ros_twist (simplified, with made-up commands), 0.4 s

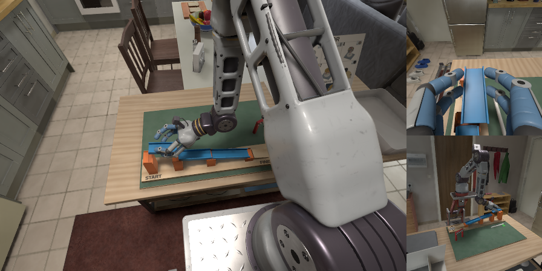R 534 282 181, 1 87 -49, 100 0 1, 34, tips 18 -25 147, 18 25 147, -18 27 147, -18 -27 147. Base. Head -8 55. Camera 170 180 736, 57 -8 -82, -14 -99 0

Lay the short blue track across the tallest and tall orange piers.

twist: {linear: {x: -0.028, y: 0.005, z: -0.028}, angular: {x: 0.00, y: 0.00, z: 0.00}}
gripper: {position: 0.034}
thumb: {thumb_x: 0.000, thumb_y: 0.000, thumb_z: 0.000}
index: {index_x: 0.000, index_y: 0.000, index_z: 0.000}
middle: {middle_x: 0.000, middle_y: -0.003, middle_z: 0.001}
ring: {ring_x: 0.000, ring_y: 0.003, ring_z: -0.001}
cmd_vel: {linear: {x: 0.000, y: 0.000}, angular: {z: 0.000}}
head: {pan: 0.00, tilt: 0.00}
